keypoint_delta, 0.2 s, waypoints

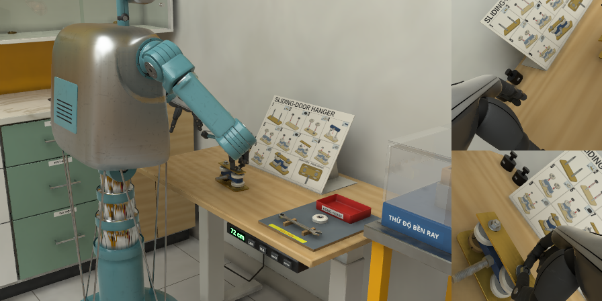R 48 681 1891, 0 100 -1, 60 1 80, 2, tips 18 34 106, 19 58 108, 7 44 67. L -160 606 2174, 0 100 0, -96 0 -28, 96, tips 15 12 123, 21 -106 124, 4 -106 125. Base. Camera 749, 0 31 95, 100 0 0

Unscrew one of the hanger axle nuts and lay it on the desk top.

R499500501510500500490500500t500502499i500497499m500500500 L500500500 B500500500
